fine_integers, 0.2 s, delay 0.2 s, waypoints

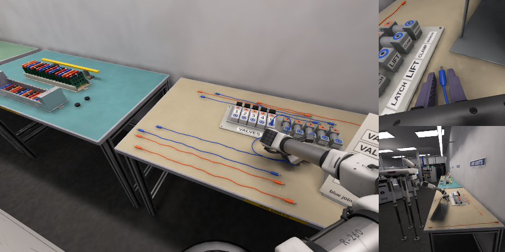R 825 -251 16, 35 -77 -52, -91 -41 0, 21. Base. Camera 246 32 592, 67 29 -69, 39 -92 0
82550,-25084,1553,19849,-12768,11071,2135,0,0,0

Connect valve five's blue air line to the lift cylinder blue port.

82640,-25123,1607,19773,-12847,11033,36,-6,34,-1
